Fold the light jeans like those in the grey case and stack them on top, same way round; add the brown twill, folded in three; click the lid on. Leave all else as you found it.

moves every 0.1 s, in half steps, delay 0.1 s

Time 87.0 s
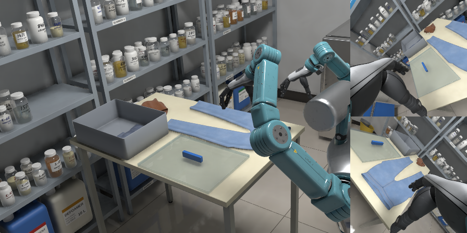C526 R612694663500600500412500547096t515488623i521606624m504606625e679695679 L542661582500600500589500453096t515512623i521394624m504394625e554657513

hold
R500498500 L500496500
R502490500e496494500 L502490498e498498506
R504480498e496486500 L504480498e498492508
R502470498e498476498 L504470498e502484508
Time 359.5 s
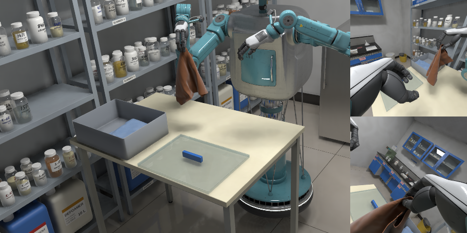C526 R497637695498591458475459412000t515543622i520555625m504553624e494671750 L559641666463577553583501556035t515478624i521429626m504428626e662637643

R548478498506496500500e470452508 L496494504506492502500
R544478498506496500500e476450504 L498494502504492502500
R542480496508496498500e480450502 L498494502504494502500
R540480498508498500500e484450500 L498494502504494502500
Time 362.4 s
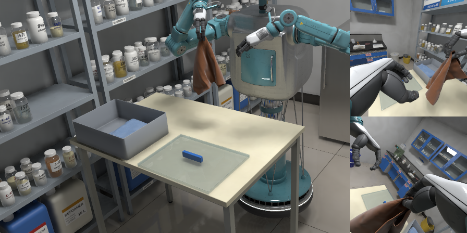C526 R518627695498595469478469407000t515543622i520555625m504553624e486648751 L557638667454571554576500565035t515478624i521428626m504428626e663637644

hold
hold
hold
hold
hold
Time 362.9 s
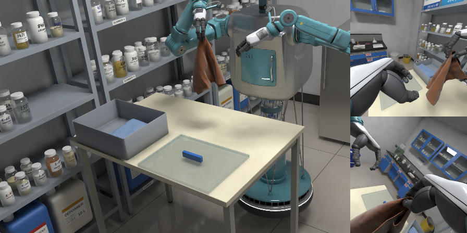C526 R518627695498595469478469407000t515543622i520555625m504553624e486648751 L557638667454571554576500565035t515478624i521428626m504428626e663637644

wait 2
L498500500
R500500500500502500500e492490510 L496500502502500500500
R498500500500504500500e488486516 L494502504502498502500
R494500500500506500500e490486516 L490502506504496504500
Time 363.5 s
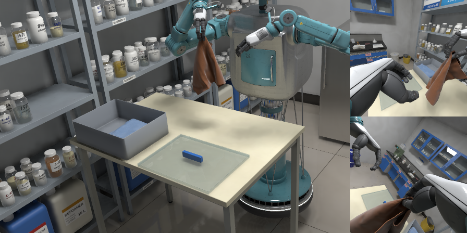C526 R518627694498595469478469408000t515543622i520555625m504553624e485647752 L557638667454571554576500565035t515478624i521428626m504428626e663637643

R494500502500508500500e492486514 L486502510506496504500
R492500502500512500500e492486512 L484504512506496504500
R490500502500514500500e492484512 L480506512506494506500
R488500502500516500500e492480514 L478506514508492508500
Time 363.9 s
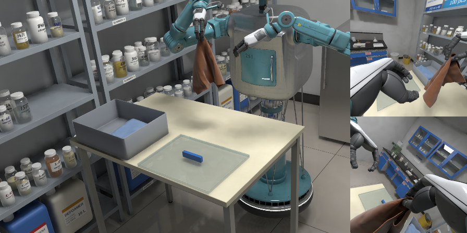C526 R516627695496595469472469409000t515543622i520555625m504553624e483644755 L554638669451567555575500567035t515478624i521428626m504428626e661637643

R486500502500518500500e490476518 L476504518510490510500
R486500502500520500500e490472520 L474506520510490510500
R484502502500524500500e492466520 L470508520510490510500
R482500502500526500500e492466520 L472508520510488510500
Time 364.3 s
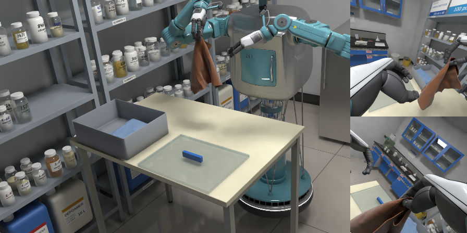C526 R513627695492595470460469413000t515543622i520555625m504553624e482639758 L549639672443560556570500571035t515478624i521428626m504428626e658639642

R480500504500526500500e494466518 L474506520512488512500
R480500504500528500500e496464516 L474506520512488512500
R480502504500528500500e498466514 L476506520510488512500
R478500502500528500500e500466512 L478504520510488512500
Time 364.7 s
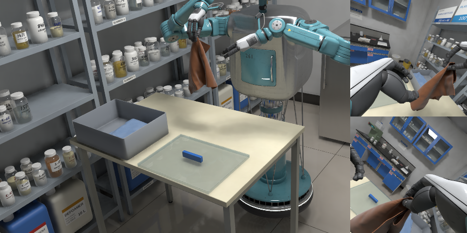C526 R508628696486595472442469424000t515543622i520555625m504553624e480630763 L542640677433550555563500578035t515478624i521428626m504428626e651643641

R478500502500528500500e502466510 L480504520510488514500
R480500502500530500500e504460510 L480504522510488514500
R480502504500528500500e506456514 L482504520508488512500
R480500504500528500500e508452516 L482504520508488512500
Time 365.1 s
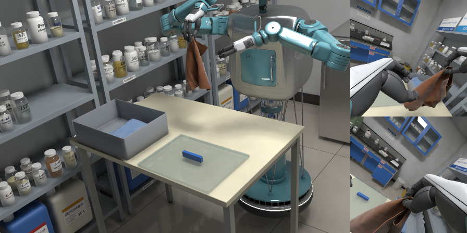C526 R504628696480595476428469438000t515543622i520555625m504553624e481622765 L537641681424539552556500583035t515478624i521428626m504428626e645648641

R480500502500528500500e510454512 L484506522508488514500
R482500502500526500500e512458508 L484506520508488514500
R484500502500524500500e510462510 L486504520508490514500
R484502502500522500500e512466506 L488502520508490512500
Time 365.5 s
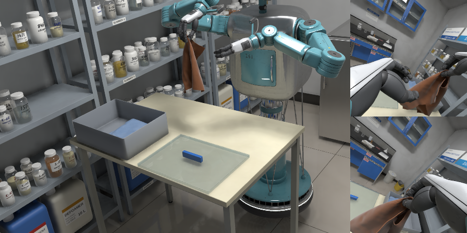C526 R500628697477595480418469452000t515543622i520555625m504553624e483615767 L534641685417530547549500587035t515478624i521428626m504428626e639653642

R486502500500520500500e512472502 L490502516506490510500
R488500500500516500500e512476500 L490502514506492510500
R490500502500514500500e508482502 L492502512504492510500
R490500502500512502500e508482502 L496502510504494508500
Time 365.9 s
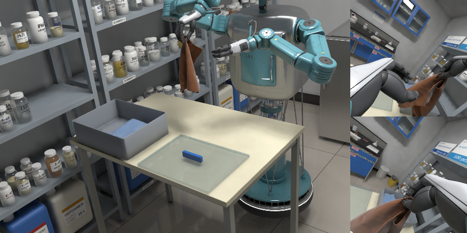C526 R496628697474595484411470465000t516543622i520555625m504553624e486607768 L531641688411519542543500590035t515478624i521428626m504428626e630661644

R492500502500510502500e510484498 L496502508502494506500
R494500500500508500500e506488502 L498502506502496504500
Re506490502 L498500504502498504500
R498500500500504500500 L498500504
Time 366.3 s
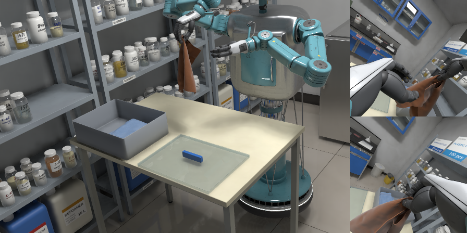C526 R495628698472595485409469471000t516543622i520555625m504552624e487605768 L530641690409515539539500592035t515478624i521428626m504428626e628663645

R500500500500502500500
hold
hold
hold
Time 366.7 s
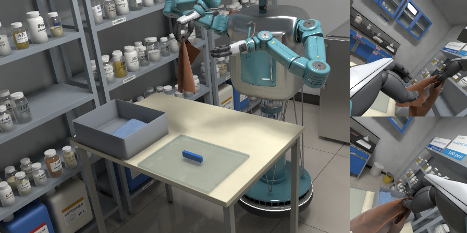C526 R495629698472595486409469472000t516543622i520555625m504552624e487604768 L530641690409514539539500592035t515478624i521428626m504428626e627664646

hold
hold
hold
hold
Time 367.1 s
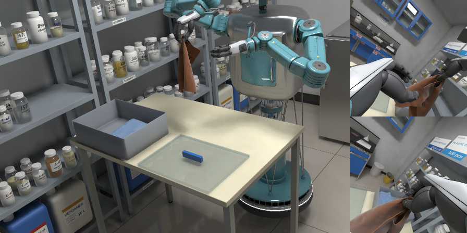C526 R495629698472595486409469472000t516543622i520555625m504552624e487604768 L530641690409514539539500592035t515478624i521428626m504428626e627664646

hold
hold
hold
hold
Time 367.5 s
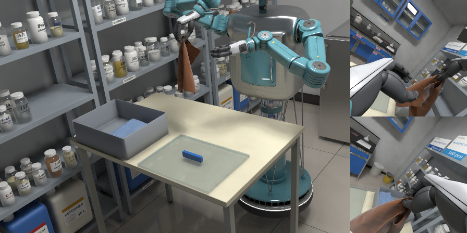C526 R495629698472595486409469472000t516543622i520555625m504552624e487605768 L530641690409514539539500592035t515478624i521428626m504428626e627664646

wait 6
L498500500
L496500502
L492500504
L488500506i500501500
L482500506
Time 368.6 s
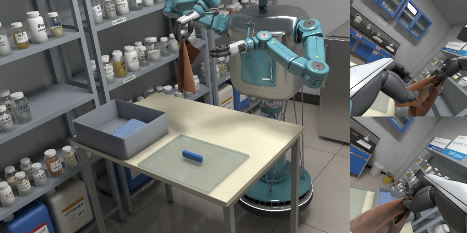C526 R495629698472595486409469472000t516543622i520555625m504552624e487604768 L529641691409514539539500592035t515478624i521428626m504428626e626664646

L478502508t500499500m500501500
L474502510e472496508
L470502512i500502500e468496510
L466500514t500499500m500501500e464498512
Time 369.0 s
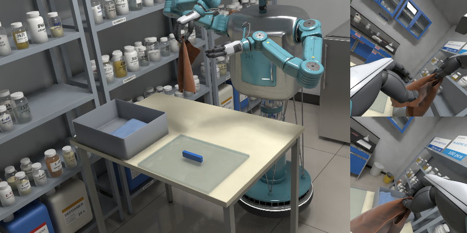C526 R495628698472595486409469472000t516543622i520555625m504552624e487604768 L524642692409514539539500592034t515477624i521429626m504429626e622664647

L464502514e464500514
L466502512t500499500m500502500e468498514
L468502512i500501500m500501500
L472502512t500498500m500502500
